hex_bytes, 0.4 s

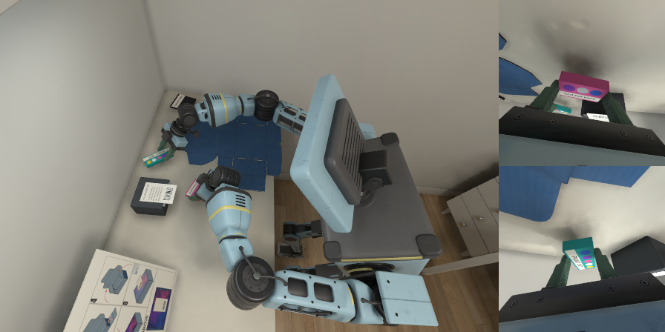R -271 812 567, -52 79 -32, 60 7 -80, 45. L -109 802 404, -51 83 22, -40 0 -92, 78. Base. Camera 863, 9 83 54, 99 -11 0

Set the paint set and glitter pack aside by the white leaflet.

925BA25D187B81A89BAC3A6CB5A68286B7FA88D60F800800800
